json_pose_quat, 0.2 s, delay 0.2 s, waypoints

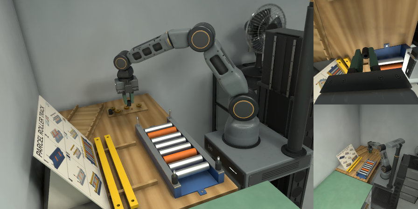R 462 -292 136, 0 -7 -100, -100 6 0, 19. Base. Camera 691 813 616, -28 -86 -42, -94 34 -8
{"arm": {"position": [0.462, -0.292, 0.136], "rotation": [0.025, 0.683, -0.729, 0.025], "gripper": 0.019}, "base": [0.000, 0.000, 0.000]}

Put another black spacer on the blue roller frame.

{"arm": {"position": [0.458, -0.237, 0.133], "rotation": [0.027, 0.686, -0.726, 0.018], "gripper": 0.000}, "base": [0.000, 0.000, -0.001]}
